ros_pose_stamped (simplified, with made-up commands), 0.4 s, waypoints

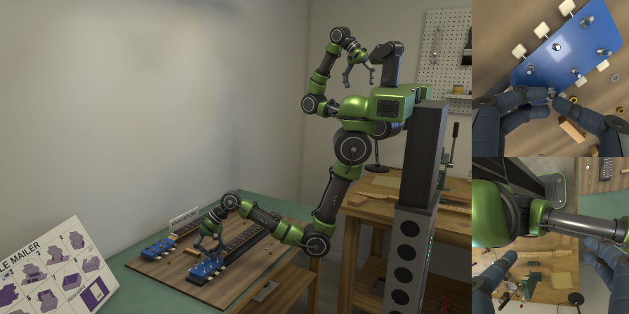R 222 -273 1547, -17 4 -98, 99 0 -17, 90, tips 0 -54 146, 12 53 147, -12 53 147. L 522 445 923, 4 4 -100, 69 72 6, 3, tips 0 11 130, 12 -11 131, -12 -7 130. Base. Camera -280 1441 1672, 54 -79 -27, -82 -57 1
right_pose: {position: {x: 0.2221, y: -0.2731, z: 1.5474}, orientation: {x: -0.705, y: -0.704, z: 0.046, w: 0.076}}
right_gripper: {position: 0.0899}
right_thumb: {thumb_x: 0.0000, thumb_y: -0.0540, thumb_z: 0.1458}
right_index: {index_x: 0.0115, index_y: 0.0530, index_z: 0.1468}
right_middle: {middle_x: -0.0115, middle_y: 0.0530, middle_z: 0.1468}
left_pose: {position: {x: 0.5219, y: 0.4448, z: 0.9227}, orientation: {x: 0.375, y: 0.926, z: 0.027, w: 0.013}}
left_gripper: {position: 0.0028}
left_thumb: {thumb_x: 0.0000, thumb_y: 0.0108, thumb_z: 0.1301}
left_index: {index_x: 0.0115, index_y: -0.0113, index_z: 0.1313}
left_middle: {middle_x: -0.0115, middle_y: -0.0069, middle_z: 0.1296}
base: {forward: 0.0000, left: 0.0000, turn_left: 0.000}

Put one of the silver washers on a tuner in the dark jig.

right_pose: {position: {x: 0.2220, y: -0.2736, z: 1.5474}, orientation: {x: -0.705, y: -0.704, z: 0.043, w: 0.072}}
right_gripper: {position: 0.0901}
right_thumb: {thumb_x: 0.0000, thumb_y: -0.0543, thumb_z: 0.1458}
right_index: {index_x: 0.0115, index_y: 0.0526, index_z: 0.1468}
right_middle: {middle_x: -0.0115, middle_y: 0.0526, middle_z: 0.1468}
left_pose: {position: {x: 0.5219, y: 0.4448, z: 0.9107}, orientation: {x: 0.380, y: 0.925, z: 0.027, w: 0.010}}
left_gripper: {position: 0.0000}
left_thumb: {thumb_x: 0.0000, thumb_y: 0.0073, thumb_z: 0.1283}
left_index: {index_x: 0.0115, index_y: -0.0065, index_z: 0.1288}
base: {forward: 0.0000, left: -0.0002, turn_left: 0.000}
